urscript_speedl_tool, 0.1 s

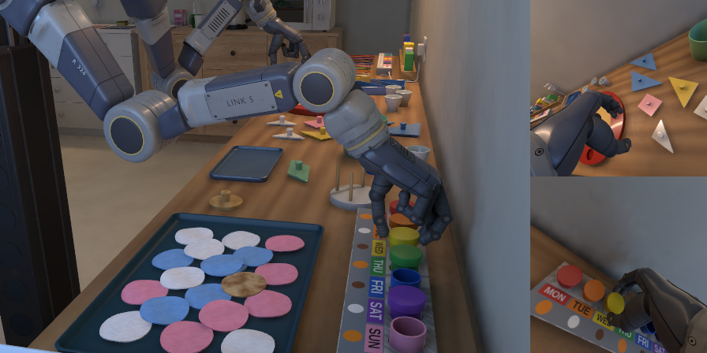R 188 332 683, 0 100 3, 97 0 -22, 38, tips 15 20 124, 24 72 126, 6 73 125, -10 43 56, -22 41 51. L 60 242 1479, 0 100 0, -99 0 -13, 49, tips 15 -15 124, 24 -79 125, 6 -79 125, -10 -40 66, -21 -39 60. Base. Camera 384, 0 35 94, 100 1 0

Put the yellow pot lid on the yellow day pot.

speedl(in_tool([-0.001, -0.006, -0.018, 0.00, 0.00, 0.00]), a=5) # right
rq_move(140) # right
set_thumb([-0.001, -0.017, 0.001]) # right
set_index([0.002, 0.024, 0.001]) # right
set_middle([0.000, 0.024, 0.001]) # right
set_ring([0.000, 0.000, 0.000]) # right
set_little([0.000, 0.000, 0.000]) # right
speedl(in_tool([0.000, 0.000, 0.000, 0.00, 0.00, 0.00]), a=5) # left
rq_move(126) # left
set_thumb([0.000, 0.000, 0.000]) # left
set_index([0.000, 0.000, 0.000]) # left
set_middle([0.000, 0.000, 0.000]) # left
set_ring([0.000, 0.000, 0.000]) # left
set_little([0.000, 0.000, 0.000]) # left
set_base([0.000, 0.000, 0.00])
